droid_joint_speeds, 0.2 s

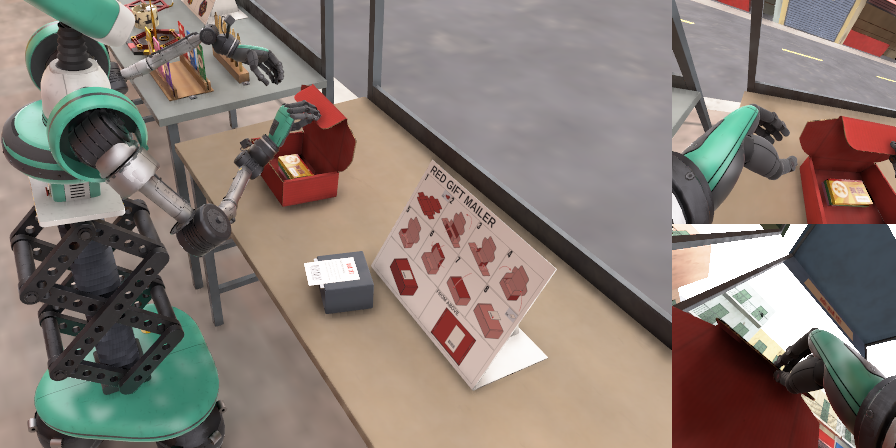R joints 41 23 -63 91 -92 -60 106, 608 -25 214, 100 -1 -5, 5 14 99, 0, tips 16 38 125, 24 53 126, 4 51 125, -12 48 121, -28 49 109. L joints 30 47 -10 103 66 -57 52, 591 230 207, 19 -76 -62, -96 -27 4, 34, tips 15 -22 124, 21 -71 125, 4 -72 125, -12 -72 121, -28 -74 109. Torso joints 243. Base. Camera -48 -1544 1111, 34 72 -61, 90 -43 0

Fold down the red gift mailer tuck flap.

[0.02, -0.07, -0.04, -0.16, -0.14, -0.10, 0.15, 1.00, 0.000, 0.000, 0.000, 0.000, 0.000, 0.000, 0.000, 0.000, 0.000, 0.000, 0.000, 0.000, 0.000, 0.000, 0.000, 0.00, 0.00, 0.00, 0.00, 0.00, 0.00, 0.00, 0.64, 0.000, 0.000, 0.000, 0.000, 0.000, 0.000, 0.000, 0.000, 0.000, 0.000, 0.000, 0.000, 0.000, 0.000, 0.000, 0.000, 0.000, 0.000, 0.00]
